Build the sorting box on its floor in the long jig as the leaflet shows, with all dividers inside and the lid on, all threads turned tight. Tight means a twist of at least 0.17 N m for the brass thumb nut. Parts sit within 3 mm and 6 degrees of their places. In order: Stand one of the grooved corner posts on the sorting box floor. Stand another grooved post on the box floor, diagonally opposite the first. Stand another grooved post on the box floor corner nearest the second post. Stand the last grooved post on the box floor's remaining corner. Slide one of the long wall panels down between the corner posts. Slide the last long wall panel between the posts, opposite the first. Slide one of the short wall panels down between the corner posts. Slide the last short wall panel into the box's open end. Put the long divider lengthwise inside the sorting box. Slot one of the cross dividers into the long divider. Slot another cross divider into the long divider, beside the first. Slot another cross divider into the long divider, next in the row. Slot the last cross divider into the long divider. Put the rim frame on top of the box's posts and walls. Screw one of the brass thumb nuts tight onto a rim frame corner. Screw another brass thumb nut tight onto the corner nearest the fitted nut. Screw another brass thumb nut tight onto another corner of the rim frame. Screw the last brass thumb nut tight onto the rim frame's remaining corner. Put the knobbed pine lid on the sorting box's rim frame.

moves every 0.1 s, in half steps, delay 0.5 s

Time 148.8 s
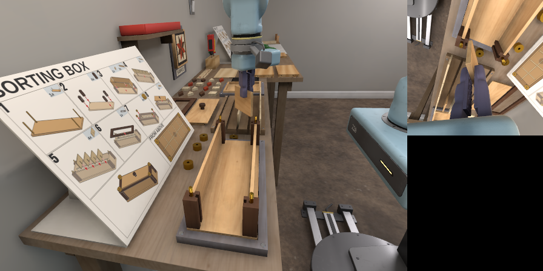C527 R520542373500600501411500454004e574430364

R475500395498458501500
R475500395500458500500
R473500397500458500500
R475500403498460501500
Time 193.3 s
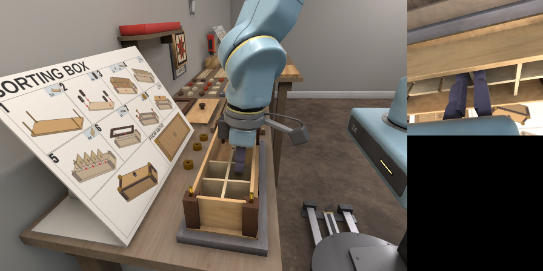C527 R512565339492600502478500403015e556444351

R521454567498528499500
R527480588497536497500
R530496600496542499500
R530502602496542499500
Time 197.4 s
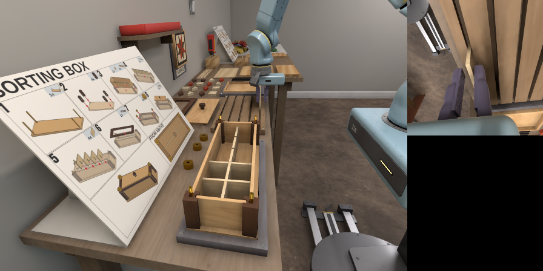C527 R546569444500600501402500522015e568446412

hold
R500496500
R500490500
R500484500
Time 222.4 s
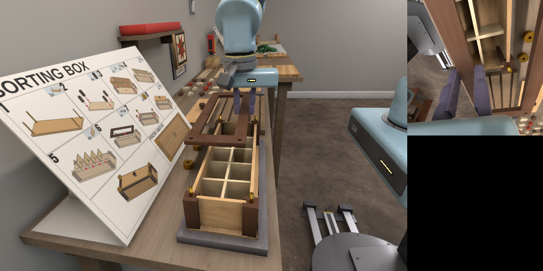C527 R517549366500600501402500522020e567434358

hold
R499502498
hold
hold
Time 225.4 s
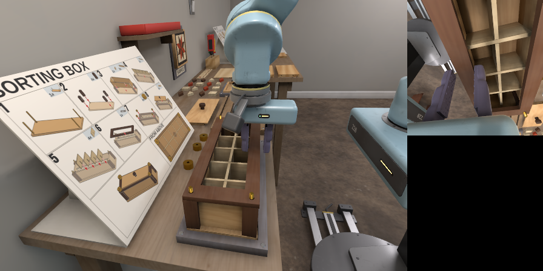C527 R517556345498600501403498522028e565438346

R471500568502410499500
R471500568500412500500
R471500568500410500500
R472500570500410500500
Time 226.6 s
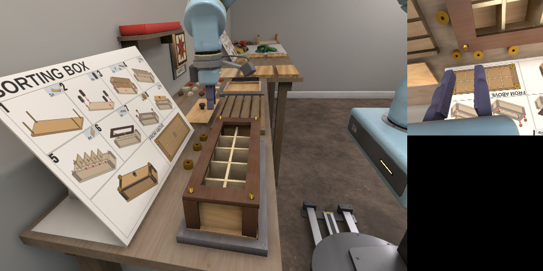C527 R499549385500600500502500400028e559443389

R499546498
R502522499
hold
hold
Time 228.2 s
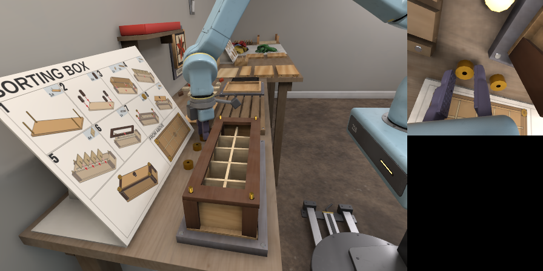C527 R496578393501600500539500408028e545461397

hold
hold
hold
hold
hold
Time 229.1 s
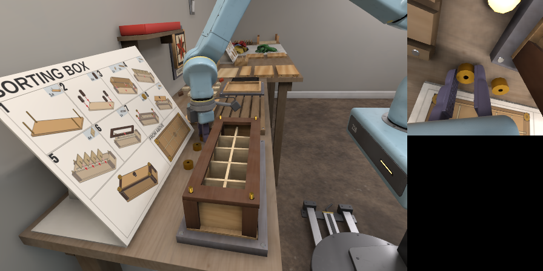C527 R496578394500600500539500408023e545462397

R502402499500498500500
R509398495500486500500
R521410492500470500500
R541444484500440500500
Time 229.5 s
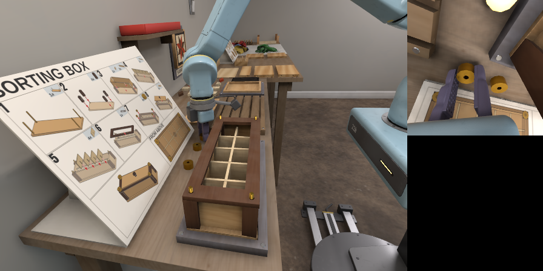C527 R496575393500600500539500408023e547458396

R558482478499416498500
R564500476499406498500
R564500476500406500500
R563498474500406500500
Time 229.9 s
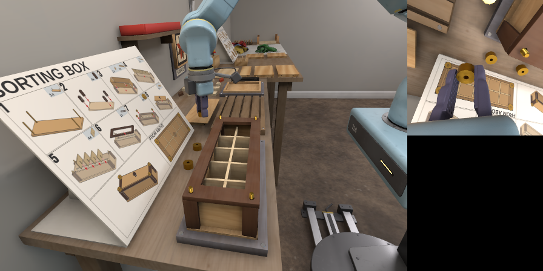C527 R497554393500600500545501411023e559445395

R565500474500404500500e534484518
R564502476500404500500e534486518
R562500477499410498500e530488512
R550500480499426498500e524490510
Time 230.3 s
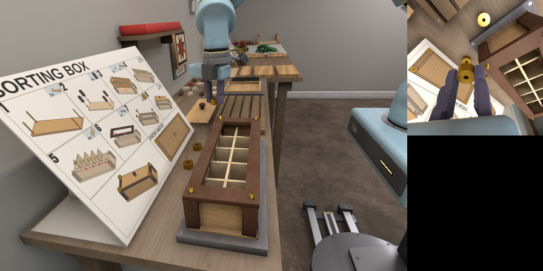C527 R510549388500600500589500455023e567439398

R534500486500448500500e514494506
R517500493500474500500e507498504
hold
hold
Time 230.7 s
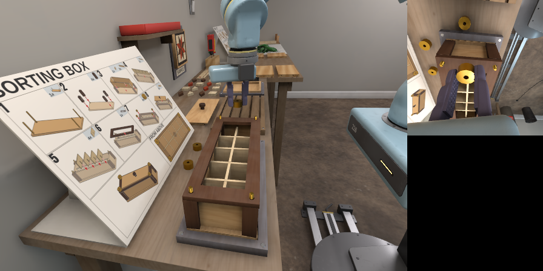C527 R524549382500600500596500527023e575436401

hold
R500500500500500500500
hold
R500502500
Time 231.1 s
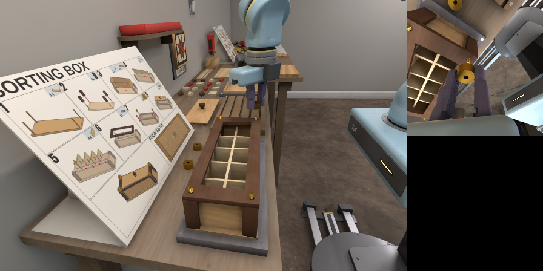C527 R530549379500600500583500557023e577435402

R499514498
R501524498
R501524498
R500518500
R500514500
R500512500
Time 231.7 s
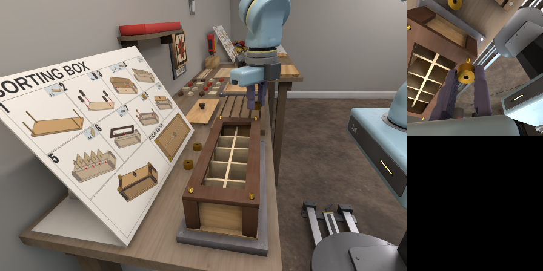C527 R530550379500600500583500556023e576435402

R500508500
hold
hold
R501502496500548500500
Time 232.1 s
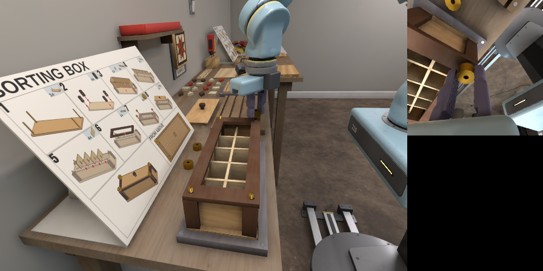C527 R530555379500600500583499556022e573437402

R504502491500594500500
R503502489500610500500
R501502487498614501500
R499504488498616501500
R496504487500618500500
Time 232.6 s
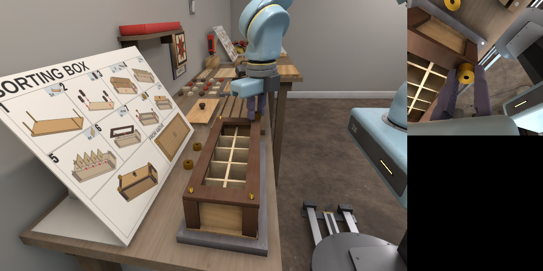C527 R531555379500600500585500552022e572437400

R493504490499616498500
R491504490498616499500
R490504493498618501500
R490504494498616501500
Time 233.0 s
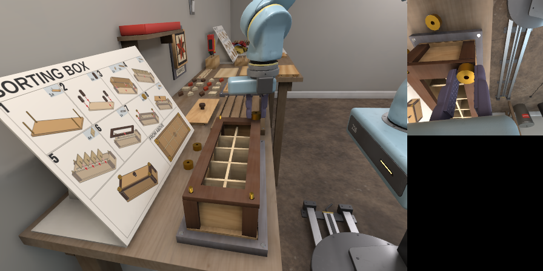C527 R531555377500600500596500470022e571434391

R489504497498616499500
R489504499498618499500
R490504501498618501500
R492504502498616501500
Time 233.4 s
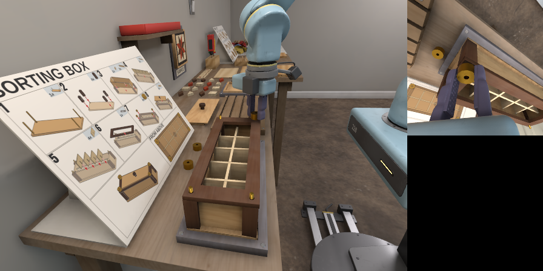C527 R529555375500600500537500407022e570433382

R493504504498616499500
R495504505498618499500
R498504507498618501500
R500506506498616501500
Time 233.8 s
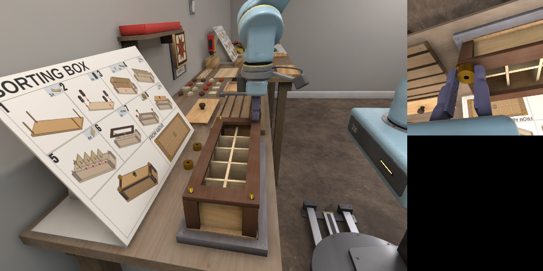C527 R527555376500600500451500413022e568433373

R502506506498616501500
R504506505498616501500
R507506504498618501500
R509506502498618499500
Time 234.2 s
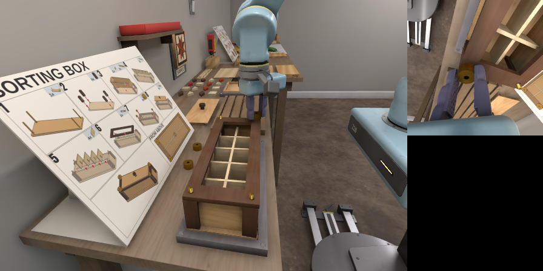C527 R525555378500600500401500483022e567434366

R510506499498618499500
R510506497498612499500
R507506496498574499500
hold
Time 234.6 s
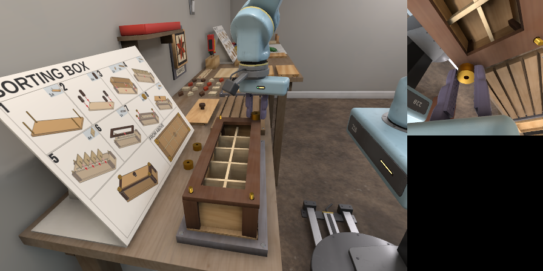C527 R526555380500600501424499565022e565436357

hold
R500506494498500501500
hold
hold
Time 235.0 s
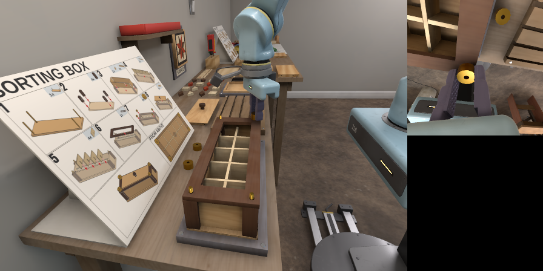C527 R528555381500600501497499600022e564438349

R499506498498500501510
R498506501498492501500
R494506500500450500500
R489502497500408500500e502490545
R488500493498388501500
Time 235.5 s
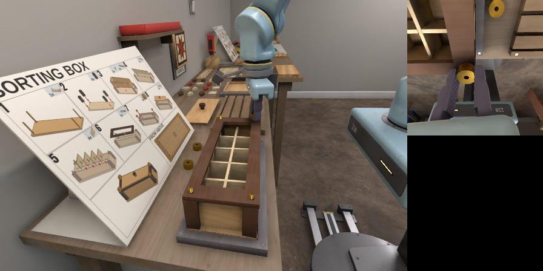C527 R528555381500600501503499600022e565438349

R487498491498384501500
R489498489501386502500
R492498488501388502500
R497498488500386500500
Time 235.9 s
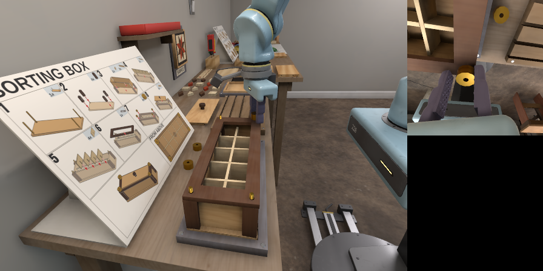C527 R527556381500600501467499594032e564437354

R499498488500384500500
R501500487500386500500
R504500486500386500500
R509500487500386500500
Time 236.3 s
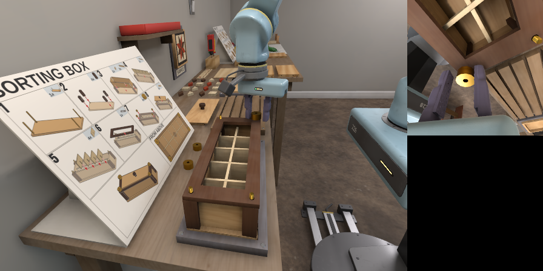C527 R525556379499600500406499535032e565435362

R510500491501386502500
R510498493501386502500
R513498496500386500500
R516500500502386499500
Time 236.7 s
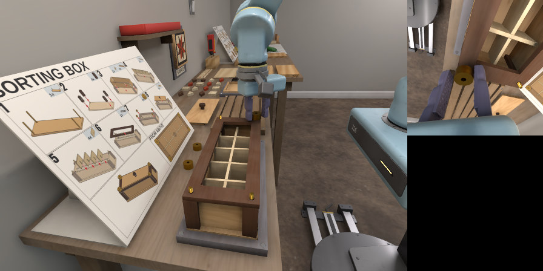C527 R525556376500600500414500449032e567434369

R515500502500388500500
R512498505500388500500
R511500509501386502500e508502545
R511500509501386502500e509504547
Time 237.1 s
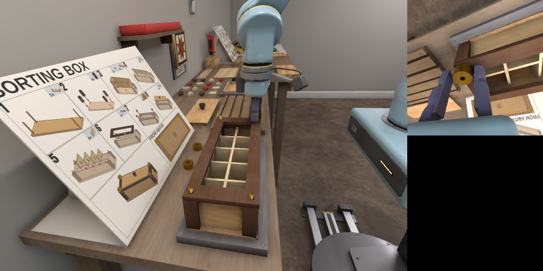C527 R528555374500600500485500401032e569433377

R510500512500386500500
R506500515500386500500
R500500516500388500500
R496500514502388499500
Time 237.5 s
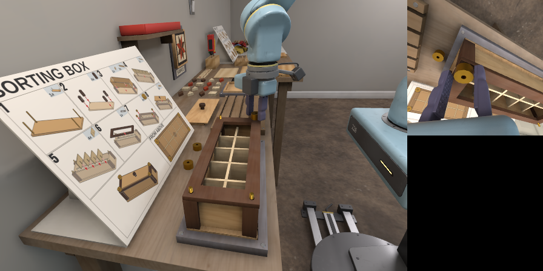C527 R530555375500600500566500425032e570433385

R493500510500394500500
R493500506500432500500
R497500503500476500500
hold
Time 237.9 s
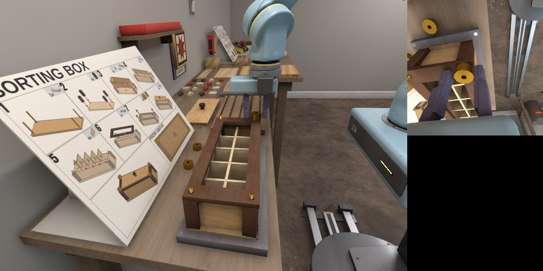C527 R532555378500600500600500502032e572435396

hold
R502500499500512500468
R503500497500528500500
R502502493500562500500
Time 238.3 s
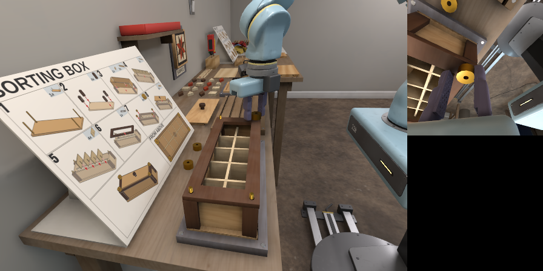C527 R531555379500600500586500552032e572437401

R501502489500596500500
R501502487500610500500
R499502488498612501500
R497502488498612501500
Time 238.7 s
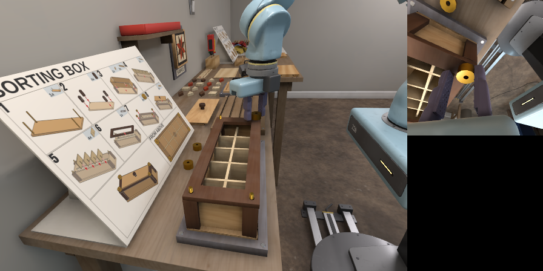C527 R531555379500600500590500543025e572437400

R495502489500612500500
R493502490499614498500
R492502492499614498500
R490502494499614498500
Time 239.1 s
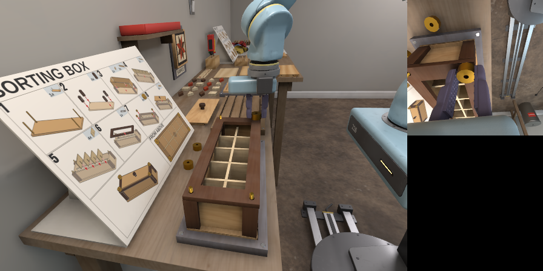C527 R531555377500600500594500466022e571434391

R490502494500612500500
R489502497500612500500
R489502499498612499500
R490502501498612499500
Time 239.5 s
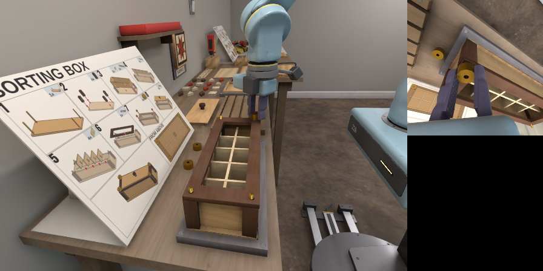C527 R529555375500600500535500406022e570433382

R492502502498612501500
R495504504498612501500
R495504505498612499500
R498504507498614499500
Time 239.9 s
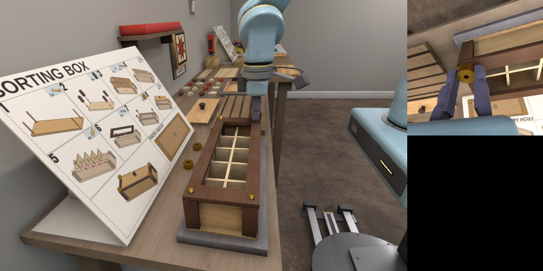C527 R527555375500600500452500413022e568433374

R500504506499614498500
R504504505499612498500
R505504505498614499500
R507504504498614499500
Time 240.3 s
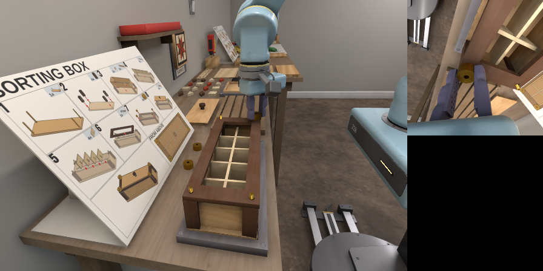C527 R526555377500600500402500479022e567434367

R509504502499614498500e495508468
R510506499498614499500e494510464
R510506497498604499500e493512460
R507506496499564498500e495508474
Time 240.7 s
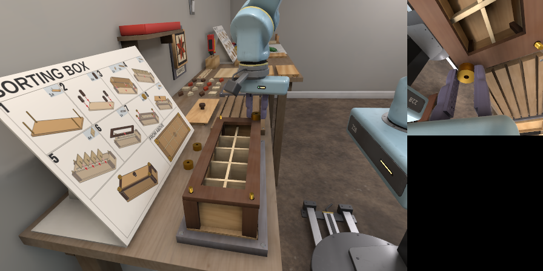C527 R526555380500600500421500561022e566435359

Re496504493
R501504496498504499500
hold
hold
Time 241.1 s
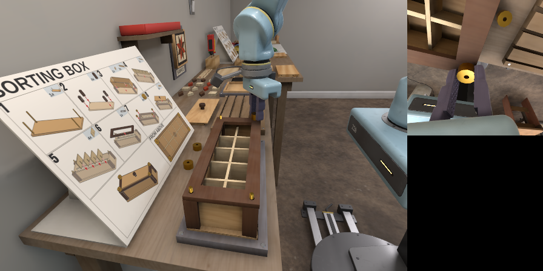C527 R528555381500600501492499600022e565437351

R501504498498500501510
R500504500498492501500
R494504500499450498500
R489502497500406500500
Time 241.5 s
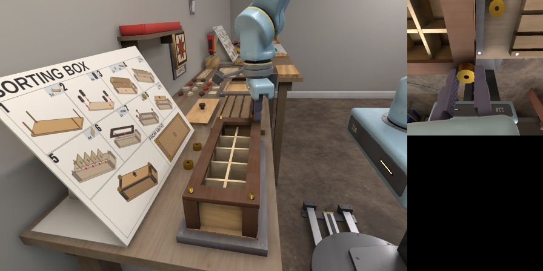C527 R528555381500600501503500600022e565437350

R486500496498388501500
R487500491498386501500
R489500489501384502500
R493500490501386502500
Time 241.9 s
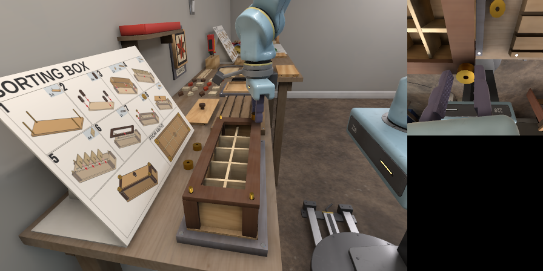C527 R528555381500600500487500599032e565437352

R496498487501386502500
R498498486500386500500
R503500487500386500500
R505500488500386500500
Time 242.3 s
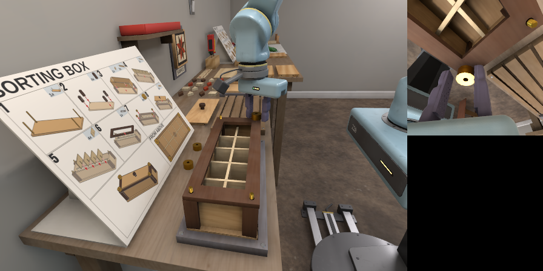C527 R525556379500600500416500554032e565436361

R509500487501386502500
R509500489501386502500
R510500493500388500500
R513500496500386500500
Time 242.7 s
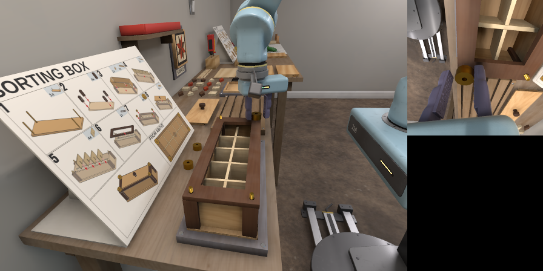C527 R525556376500600500405500470032e566434368

R516500500501386502500e509498541
R515500502501384502500e510500543
R512500507502386499500e509502541
R513500509502386499500e507502540
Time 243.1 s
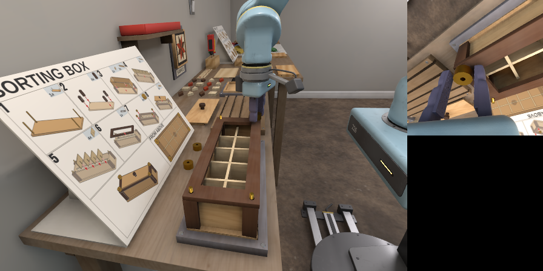C527 R527556374500600500463500407032e568434375

R511500509500388500500
R508500512500386500500
R504500515500386500500
R502500516500388500500
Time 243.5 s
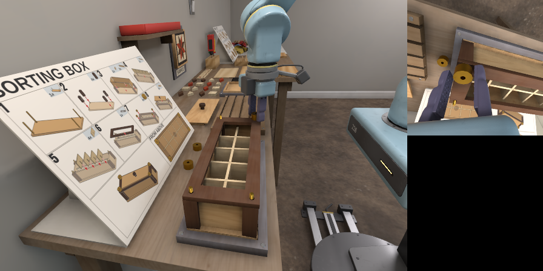C527 R530556374500600500548500412032e570434383

R497500513500388500500
R493500510500394500500
R493500506500432500500
R497500503500476500500
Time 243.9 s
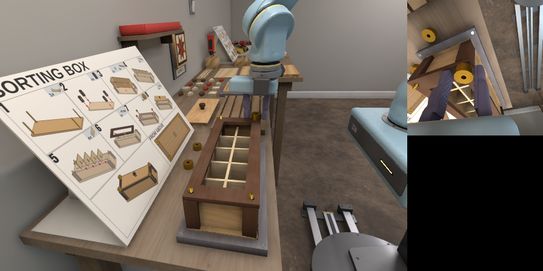C527 R532556377500600500598500481032e571435393

hold
hold
R499500498500512500468
R501500496500528500500
